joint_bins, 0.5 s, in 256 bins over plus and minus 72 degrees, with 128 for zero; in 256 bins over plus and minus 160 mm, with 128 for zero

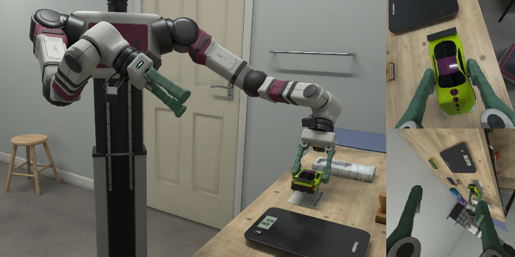R joints 56 -3 68 -138 77 111, 577 106 1171, 37 73 -57, -90 13 -42, 100. L joints 21 53 62 83 -73 116, 488 479 959, 45 -42 -79, -69 -73 0, 61. Torso joints 876. Camera 1306 -39 1295, -95 23 -23, 23 97 2

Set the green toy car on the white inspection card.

128 128 128 128 128 128 255 133 121 113 123 131 118 133 128
